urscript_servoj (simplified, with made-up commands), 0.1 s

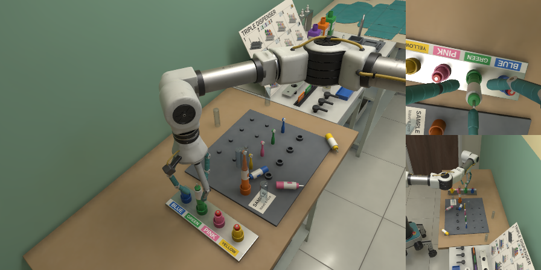R joints 86 34 -83 65 -96 92 -103, 656 -186 961, 0 1 -100, 68 -73 -1, 44, tips 0 -29 199, 25 14 199, -25 14 199. Torso joints 381. Base. Camera 452 269 1610, 25 -70 -67, -96 -24 -11
servoj([1.5071, 0.5947, -1.4457, 1.1270, -1.6670, 1.6073, -1.7913])
rq_move(191)
set_thumb([0.000, -0.029, 0.199])
set_index([0.025, 0.014, 0.199])
set_middle([-0.025, 0.014, 0.199])
set_torso([0.381])
set_base([0.000, 0.000, 0.0000])

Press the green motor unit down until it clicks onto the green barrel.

servoj([1.5086, 0.5948, -1.4485, 1.1285, -1.6722, 1.6082, -1.7725])
rq_move(214)
set_thumb([0.000, -0.018, 0.199])
set_index([0.016, 0.009, 0.199])
set_middle([-0.016, 0.009, 0.199])
